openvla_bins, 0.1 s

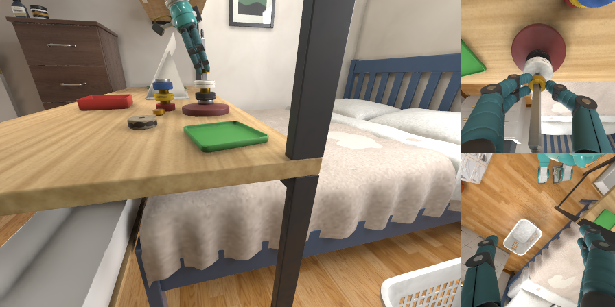R 270 -243 -81, 0 92 39, -83 -22 52, 126, tips 0 -75 146, 12 74 147, -12 74 147. L -78 -238 524, 33 86 40, -13 -38 92, 21, tips 0 20 145, 12 -17 146, -12 -19 146. Base. Head 34 23. Camera 108, 0 -92 -39

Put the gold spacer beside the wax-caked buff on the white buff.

128 128 128 128 128 128 255 128 128 128 128 128 128 128 128 128 128 132 129 128 128 128 13 128 128 128 128 128 128 128 128 128 128 128 128 128 128
